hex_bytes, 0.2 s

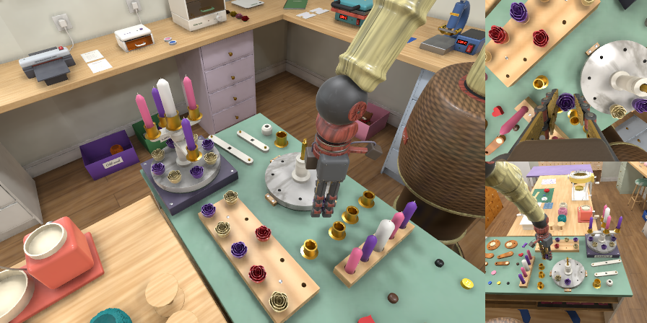R 145 544 404, -1 100 -1, 5 1 100, 34. Camera 639, -5 70 71, 100 7 0

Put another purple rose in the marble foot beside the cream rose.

7669E982A800800800C97
